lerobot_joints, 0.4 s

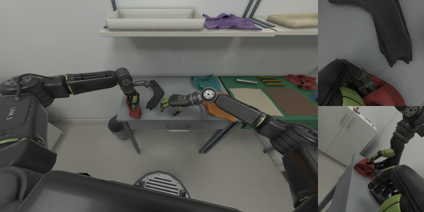R joints 64 34 -76 92 112 -44 -53, 456 23 831, 0 37 -93, 0 93 37, 62, tips 15 8 124, 21 85 126, 4 85 125, -13 86 121, -28 88 109. L joints 86 49 -98 99 77 -75 56, 468 224 804, -46 -3 -89, -89 -7 46, 19, tips 15 -30 124, 21 -64 125, 4 -63 125, -13 -63 122, -28 -66 109. Torso joints 340. Base. Head 10 50. Camera 99 14 1304, 63 11 -77, 17 -98 0
{"right_j1.pos": 64.4, "right_j2.pos": 33.8, "right_j3.pos": -76.3, "right_j4.pos": 92.3, "right_j5.pos": 111.8, "right_j6.pos": -44.5, "right_j7.pos": -53.1, "right_grip.pos": 64, "right_thumb_x.pos": 15.2, "right_thumb_y.pos": 8.2, "right_thumb_z.pos": 124.5, "right_index_x.pos": 21.1, "right_index_y.pos": 84.9, "right_index_z.pos": 125.6, "right_middle_x.pos": 3.6, "right_middle_y.pos": 84.9, "right_middle_z.pos": 125.2, "right_ring_x.pos": -12.7, "right_ring_y.pos": 85.5, "right_ring_z.pos": 121.3, "right_little_x.pos": -28.0, "right_little_y.pos": 87.9, "right_little_z.pos": 109.4, "left_j1.pos": 86.1, "left_j2.pos": 49.2, "left_j3.pos": -97.7, "left_j4.pos": 98.9, "left_j5.pos": 77.4, "left_j6.pos": -74.6, "left_j7.pos": 56.3, "left_grip.pos": 20, "left_thumb_x.pos": 14.6, "left_thumb_y.pos": -29.6, "left_thumb_z.pos": 124.3, "left_index_x.pos": 20.8, "left_index_y.pos": -63.7, "left_index_z.pos": 124.9, "left_middle_x.pos": 3.8, "left_middle_y.pos": -63.3, "left_middle_z.pos": 125.1, "left_ring_x.pos": -12.8, "left_ring_y.pos": -63.5, "left_ring_z.pos": 121.5, "left_little_x.pos": -27.9, "left_little_y.pos": -65.8, "left_little_z.pos": 109.3, "t1.pos": 339.5, "forward.pos": 0.0, "left.pos": 0.0, "turn_left.pos": 0.0, "pan.pos": 10.1, "tilt.pos": 49.9}

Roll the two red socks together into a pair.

{"right_j1.pos": 64.4, "right_j2.pos": 33.8, "right_j3.pos": -76.3, "right_j4.pos": 92.3, "right_j5.pos": 111.8, "right_j6.pos": -44.5, "right_j7.pos": -53.1, "right_grip.pos": 64, "right_thumb_x.pos": 15.2, "right_thumb_y.pos": 8.0, "right_thumb_z.pos": 124.5, "right_index_x.pos": 21.0, "right_index_y.pos": 84.4, "right_index_z.pos": 125.6, "right_middle_x.pos": 3.6, "right_middle_y.pos": 84.4, "right_middle_z.pos": 125.2, "right_ring_x.pos": -12.6, "right_ring_y.pos": 85.0, "right_ring_z.pos": 121.3, "right_little_x.pos": -27.9, "right_little_y.pos": 87.9, "right_little_z.pos": 109.4, "left_j1.pos": 84.9, "left_j2.pos": 54.0, "left_j3.pos": -98.4, "left_j4.pos": 110.2, "left_j5.pos": 60.9, "left_j6.pos": -69.3, "left_j7.pos": 67.2, "left_grip.pos": 26, "left_thumb_x.pos": 14.6, "left_thumb_y.pos": -26.6, "left_thumb_z.pos": 124.3, "left_index_x.pos": 20.8, "left_index_y.pos": -66.7, "left_index_z.pos": 124.9, "left_middle_x.pos": 3.8, "left_middle_y.pos": -66.3, "left_middle_z.pos": 125.0, "left_ring_x.pos": -12.8, "left_ring_y.pos": -67.5, "left_ring_z.pos": 121.5, "left_little_x.pos": -27.9, "left_little_y.pos": -68.8, "left_little_z.pos": 109.3, "t1.pos": 339.5, "forward.pos": 0.1, "left.pos": 0.0, "turn_left.pos": 0.0, "pan.pos": 10.0, "tilt.pos": 49.9}
